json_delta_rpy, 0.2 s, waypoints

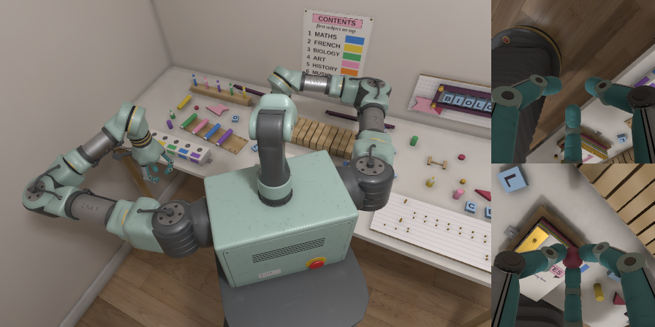R 505 -151 129, 0 -1 -100, -42 -91 1, 16, tips 0 -16 146, 13 8 146, -15 8 146. L 368 303 215, 0 -1 -100, 85 52 0, 29, tips 0 23 147, 19 -11 147, -20 -11 147. Base. Camera -321 78 996, 64 -5 -77, -21 -97 -10

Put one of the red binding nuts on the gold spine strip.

{"right": {"position": {"x": -12.6, "y": 38.7, "z": -6.2}, "rotation": {"roll": 0.4, "pitch": 0.3, "yaw": 13.5}, "grip": 0.01, "thumb": {"thumb_x": 0.0, "thumb_y": 11.8, "thumb_z": -6.1}, "index": {"index_x": -15.6, "index_y": -7.6, "index_z": -9.0}, "middle": {"middle_x": 15.7, "middle_y": -8.6, "middle_z": -9.2}}, "left": {"position": {"x": 0.1, "y": 0.2, "z": -0.1}, "rotation": {"roll": 0.0, "pitch": 0.1, "yaw": 0.0}, "thumb": {"thumb_x": 0.0, "thumb_y": -0.1, "thumb_z": 0.0}, "index": {"index_x": 0.3, "index_y": -0.1, "index_z": 0.1}, "middle": {"middle_x": -0.3, "middle_y": -0.1, "middle_z": 0.1}}, "base": {"forward": 0.1, "left": 0.2, "turn_left": 0.0}}
